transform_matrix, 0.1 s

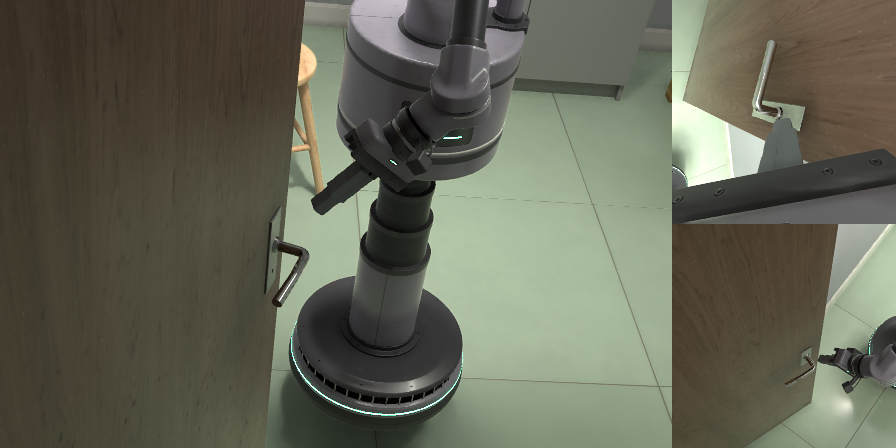R 569 -249 1107, 6 -68 -73, 19 -71 68, 0. Camera 1742 -392 2043, -76 11 -64, 6 99 10
matrix: 0.979 0.192 0.062 0.569 0.183 -0.712 -0.678 -0.249 -0.086 0.675 -0.733 1.107; gripper: 0.000

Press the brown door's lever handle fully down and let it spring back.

matrix: 0.972 0.209 0.105 0.617 0.212 -0.599 -0.772 -0.267 -0.099 0.773 -0.627 1.088
